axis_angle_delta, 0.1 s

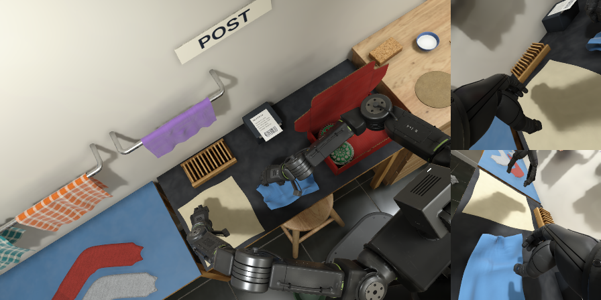R 497 146 72, 1 1 -100, 74 67 1, 35, tips 12 16 104, 17 63 105, 3 63 105, -11 64 102, -23 66 92. L 561 408 97, 0 0 -100, -91 42 0, 59, tips 13 -4 104, 18 -75 105, 3 -75 105, -11 -76 102, -23 -77 91. Base. Camera 138 340 1502, 38 -10 -92, -67 -72 -19

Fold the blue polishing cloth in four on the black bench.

right position: 0.3 -2.4 0.0; rotation: -0.01 0.01 -1.00 11.0; gripper: 3.6; thumb: 0.0 -0.1 0.0; ring: 0.0 -0.1 0.0; little: 0.0 0.0 0.0
left position: 0.0 0.0 0.0; gripper: 5.9; thumb: 0.0 0.0 0.0; index: 0.0 0.0 0.0; middle: 0.0 0.0 0.0; ring: 0.0 0.0 0.0; little: 0.0 -0.1 0.0
